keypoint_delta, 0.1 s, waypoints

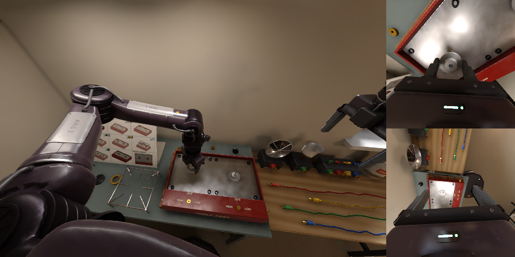R 410 282 222, -1 100 0, 8 0 -100, 110. L -4 581 323, -1 100 0, 62 0 -79, 55. Base. Camera 698, 0 70 71, 100 0 0

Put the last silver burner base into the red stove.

R499498500500500500501500500 L501502501495501509508501490 B501499500
